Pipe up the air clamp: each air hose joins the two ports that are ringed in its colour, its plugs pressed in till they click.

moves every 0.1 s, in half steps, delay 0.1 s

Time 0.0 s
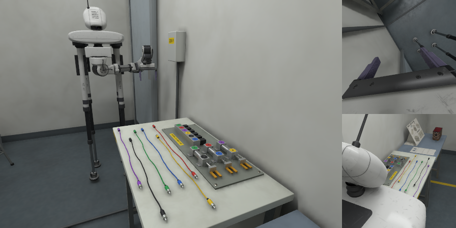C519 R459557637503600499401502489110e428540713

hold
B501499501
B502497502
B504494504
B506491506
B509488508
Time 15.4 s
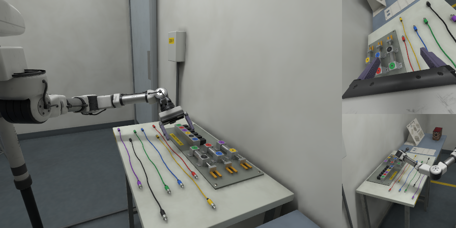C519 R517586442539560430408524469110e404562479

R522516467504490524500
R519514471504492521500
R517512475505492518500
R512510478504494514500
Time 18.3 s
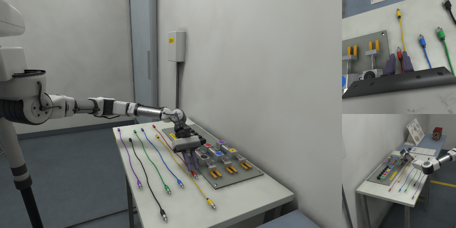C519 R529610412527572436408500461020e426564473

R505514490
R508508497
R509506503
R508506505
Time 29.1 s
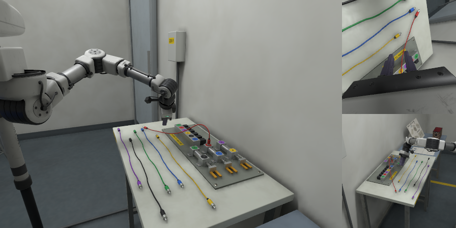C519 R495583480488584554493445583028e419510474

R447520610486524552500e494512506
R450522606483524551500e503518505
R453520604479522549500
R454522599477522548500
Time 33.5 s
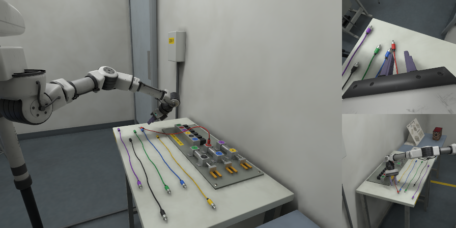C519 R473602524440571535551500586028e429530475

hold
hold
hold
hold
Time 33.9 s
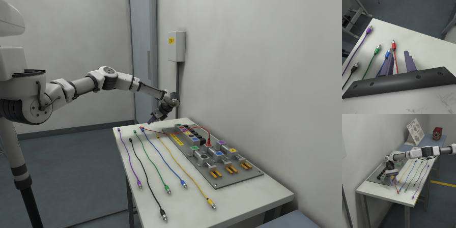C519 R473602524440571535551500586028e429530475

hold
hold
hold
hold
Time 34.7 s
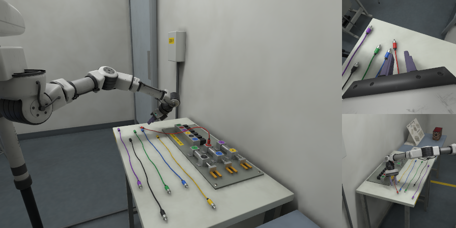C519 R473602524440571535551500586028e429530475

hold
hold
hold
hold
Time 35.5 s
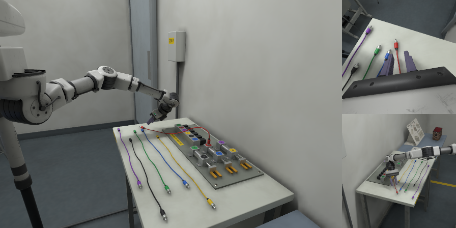C519 R472603523441572536552500585028e428529475

R447530510496508498500e449494516
R452538514497506499500e463502512
R464538518e477510508
R478530514e491510504
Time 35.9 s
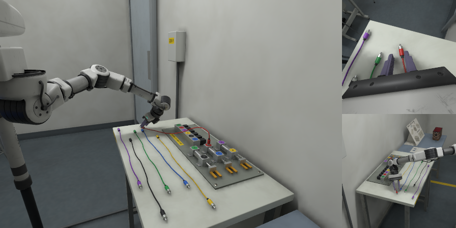C519 R462609526444573538557501582028e418528478

R487518509500500500472e497506502
R497508502e498504501
Re498504501
R500502500
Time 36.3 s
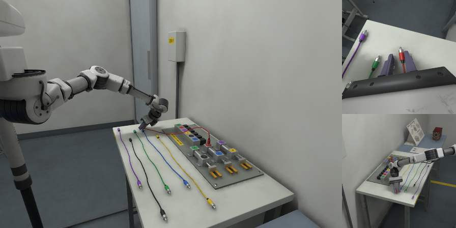C519 R460613527444573538557501582028e416530479

hold
hold
R500500500
R500486500503500498500
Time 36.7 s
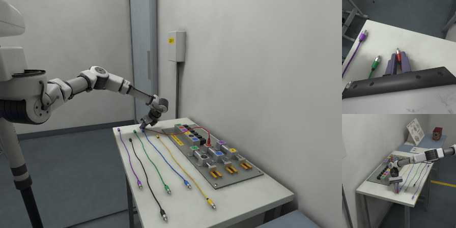C519 R460613527444573538557501582012e416530479

R503468501506498494500
R509434499510496486500
R515408497513494480500e469436496
R526386493517492475500e467422490
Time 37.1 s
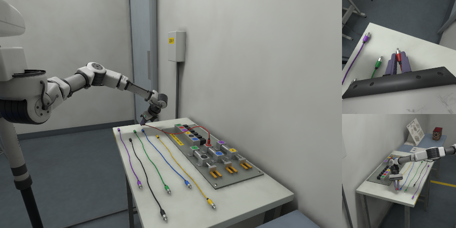C519 R461604527448575541555493583012e413526479

R536376489516490473500e474424486
R542374485511488474500e481430481
R546378482507486474500e491440479
R556390476503484475500e509454480
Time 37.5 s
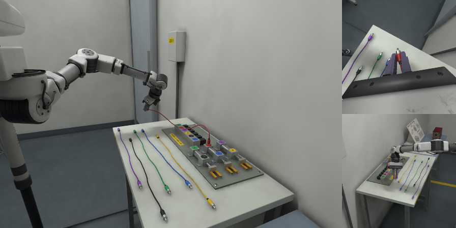C519 R468579524459579545546475585012e408510477

R569404467500482474500e524468482
R590424456497480473500e546484482
R607440448498478471500e559494481
R614452445498476463500e560498483
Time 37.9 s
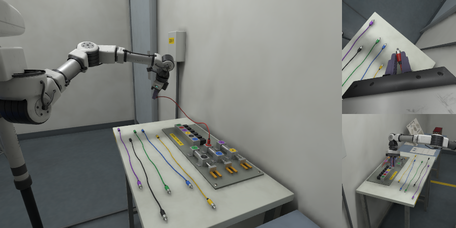C519 R484560517470587540529468590012e412503473

R613462446498474456500
R597486459497476452500e518526505
R580518472497476447500e490542521
R557554489496478443500e457548533
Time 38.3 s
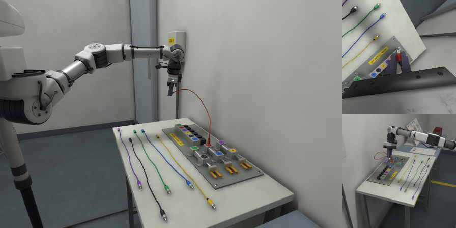C519 R505554507491593535502465594012e422505470

R539576498495480441500
R530586502494482439500
R528584503493484438500
R527582504490488437500e420582531
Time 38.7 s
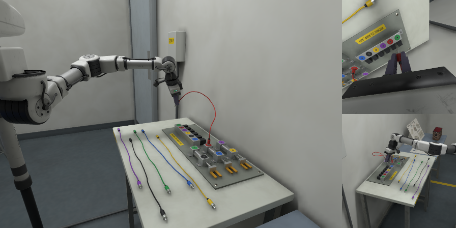C519 R514569506525591533475473593012e411516477

R525578503489490438500e424586523
R523574502489492445500
R519570500488496453500
R512562500493498467500
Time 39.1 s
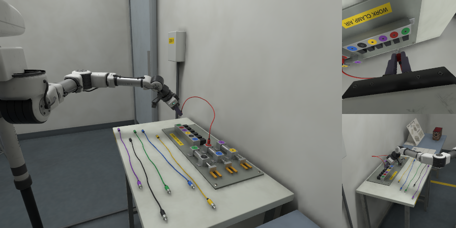C519 R519584507557577529462493592012e397533482

R506548498497498481500
R502530499
R500518500
hold
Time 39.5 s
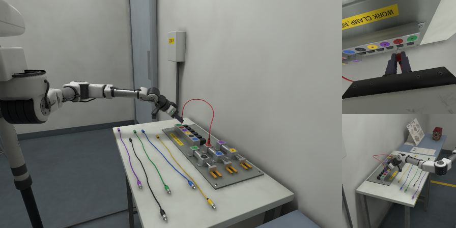C519 R520593507566570528460501592012e392546482

R500504500
hold
hold
hold
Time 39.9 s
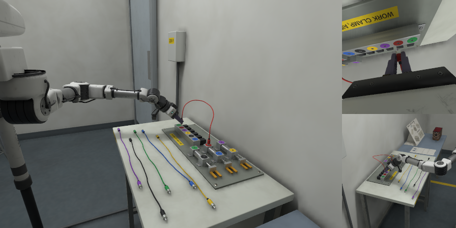C519 R520594507566570528460501592012e392547482

hold
hold
hold
hold
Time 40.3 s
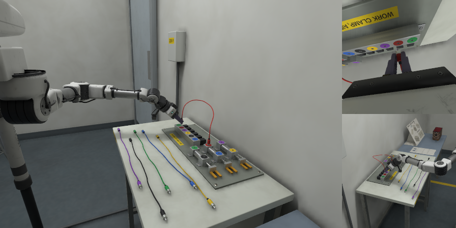C519 R520594507566570528460500592012e392547482

hold
hold
hold
R501504502
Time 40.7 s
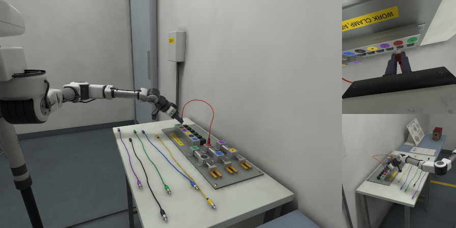C519 R520594507566570528460500592012e392547482

R502510503501502497500
R502518506502502496500
R502520506e502510499
R501522502e502508499
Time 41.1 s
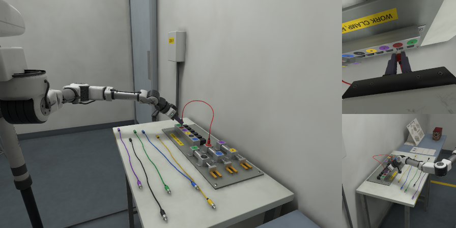C519 R521596508567569528461500592012e392549482

R502522499e502510499
R500526500e499514498
R500528500500500500500
R500532500
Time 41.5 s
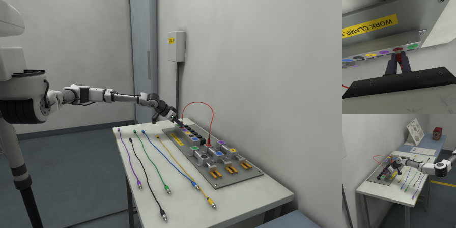C519 R521599508568568529461500592012e392550482

R500530500
R502518499
R502508499
R502502499
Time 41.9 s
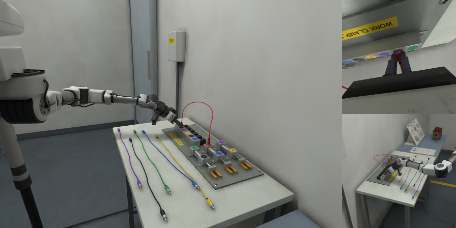C519 R521600508569567529461500592012e391552482

R500496500
hold
hold
hold
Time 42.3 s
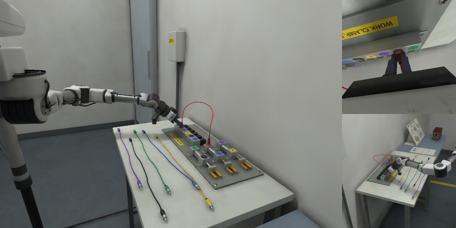C519 R521600508567568528461500592012e392551482

R500496500
hold
hold
hold
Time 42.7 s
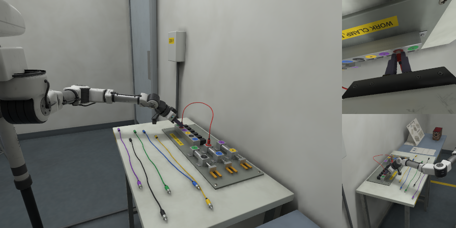C519 R521600508567568528461500592012e392551482

hold
hold
hold
hold
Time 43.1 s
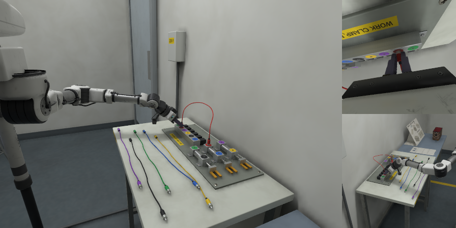C519 R521600508567569528461500592012e392551482

hold
hold
hold
hold
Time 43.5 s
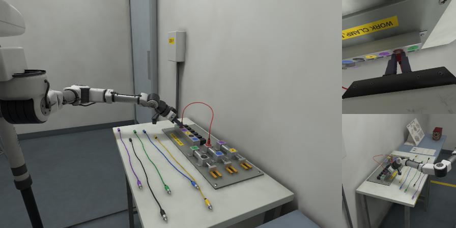C519 R521600508567569528461500592012e392551482

hold
hold
hold
hold
